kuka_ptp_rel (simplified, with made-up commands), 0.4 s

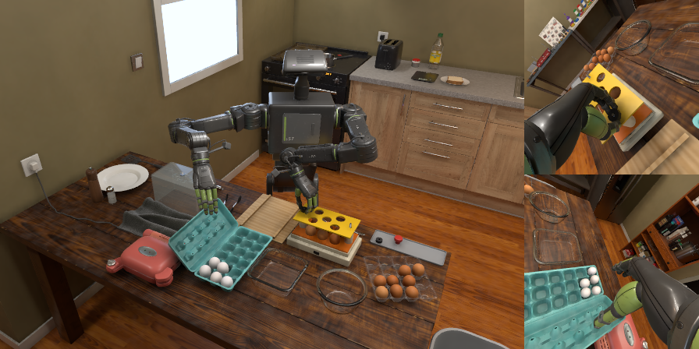R joints 79 69 -63 98 -98 71 -169, 523 -352 1055, 0 1 -100, 96 30 0, 96, tips 15 -12 123, 21 106 124, 4 106 125, -13 107 122, -28 104 102. L joints 92 3 -104 111 70 -110 153, 376 2 921, 0 1 -100, -70 -71 -1, 19, tips 15 -29 124, 23 -65 125, 6 -62 124, -10 -40 64, -21 -39 57. Torso joints 422. Base. Camera 1745 -165 1910, -86 0 -52, -1 100 1

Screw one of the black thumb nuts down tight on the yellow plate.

L: PTP_REL {A1 5.44, A2 9.49, A3 -5.96, A4 13.79, A5 -16.40, A6 18.51, A7 -27.36}
L: GRIP(4.3)
L: SET_ring({ring_x 0.1, ring_y 0.1, ring_z -4.0})
L: SET_little({little_x 0.5, little_y 0.0, little_z -2.3})
